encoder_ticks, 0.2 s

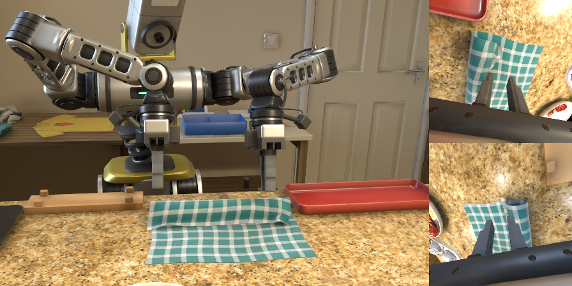R joints 124 11 -117 92 -76 68 -10, 491 -19 93, 34 -3 -94, -94 9 -34, 24. L joints 114 44 -109 98 93 -73 -44, 525 202 84, 32 -4 -95, 94 -11 32, 24. Torso joints 370. Base. Camera 1312 -84 415, -94 21 -28, 21 98 2
3457,2176,717,3100,1180,2820,1939,24,3349,2552,804,3160,3111,1221,1547,24,370,0,0,2048

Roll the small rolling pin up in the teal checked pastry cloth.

3508,2267,713,3224,1175,2825,1964,24,3356,2519,811,3205,3131,1199,1618,22,370,0,0,2048
